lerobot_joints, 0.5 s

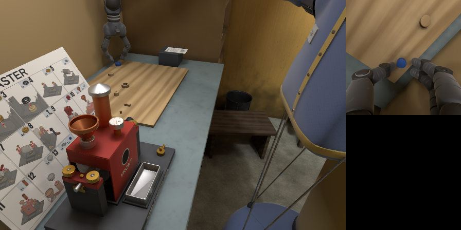R joints 110 41 -127 75 -69 20 93, 909 -465 861, 2 1 -100, 86 51 3, 37, tips 0 -30 177, 15 29 178, -15 29 178. Torso joints 608. Camera 420 673 1293, 13 -83 -55, -98 -18 3
{"j1.pos": 109.7, "j2.pos": 41.0, "j3.pos": -127.4, "j4.pos": 74.8, "j5.pos": -68.6, "j6.pos": 19.9, "j7.pos": 92.6, "grip.pos": 24, "thumb_x.pos": 0.0, "thumb_y.pos": -30.3, "thumb_z.pos": 176.7, "index_x.pos": 15.2, "index_y.pos": 28.7, "index_z.pos": 178.4, "middle_x.pos": -15.2, "middle_y.pos": 28.7, "middle_z.pos": 178.2, "t1.pos": 608.2}

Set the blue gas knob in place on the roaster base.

{"j1.pos": 108.1, "j2.pos": 41.7, "j3.pos": -127.2, "j4.pos": 75.1, "j5.pos": -67.5, "j6.pos": 18.8, "j7.pos": 92.6, "grip.pos": 24, "thumb_x.pos": 0.0, "thumb_y.pos": -30.2, "thumb_z.pos": 177.2, "index_x.pos": 15.2, "index_y.pos": 29.1, "index_z.pos": 178.5, "middle_x.pos": -15.2, "middle_y.pos": 29.5, "middle_z.pos": 178.5, "t1.pos": 608.1}
